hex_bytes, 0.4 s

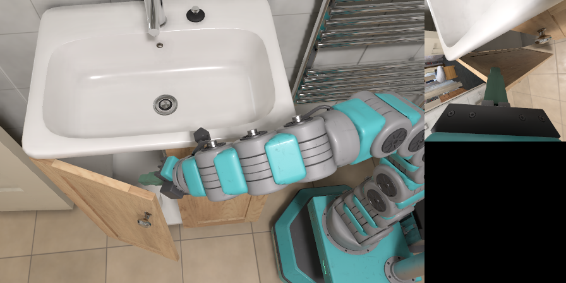R -136 733 293, -66 72 22, 67 70 -24, 0. Camera 1420, 1 89 47, 100 -1 0

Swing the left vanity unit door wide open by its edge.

6978488A87FE7E37D4FE2
